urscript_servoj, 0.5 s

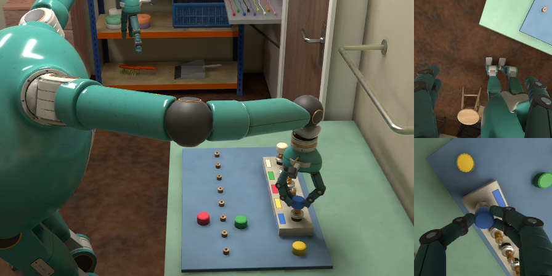R joints 96 76 -83 73 -80 79 60, 567 -424 95, 0 -1 -100, -73 68 0, 23, tips 0 -20 144, 12 18 146, -12 21 146. L joints 126 86 -69 130 -55 97 -14, 323 207 313, 0 0 -100, 0 -100 0, 126, tips 0 75 145, 12 -74 147, -12 -74 147. Torso joints 430. Base. Camera -6 -1393 880, 29 82 -49, 94 -33 0
servoj([1.6695, 1.3350, -1.4469, 1.2765, -1.3963, 1.3741, 1.0481]) # right
rq_move(209) # right
set_thumb([0.000, -0.020, 0.144]) # right
set_index([0.012, 0.018, 0.146]) # right
set_middle([-0.012, 0.021, 0.146]) # right
servoj([2.2056, 1.5081, -1.2011, 2.2758, -0.9588, 1.6992, -0.2493]) # left
rq_move(0) # left
set_thumb([0.000, 0.075, 0.145]) # left
set_index([0.012, -0.074, 0.147]) # left
set_middle([-0.012, -0.074, 0.147]) # left
set_torso([0.430])
set_base([0.000, 0.000, 0.0000])

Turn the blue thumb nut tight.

servoj([1.6710, 1.3335, -1.4465, 1.2771, -1.3979, 1.3723, 1.0569]) # right
rq_move(191) # right
set_thumb([0.000, -0.024, 0.145]) # right
set_index([0.012, 0.023, 0.146]) # right
set_middle([-0.012, 0.025, 0.146]) # right
set_base([0.000, 0.000, 0.0001])
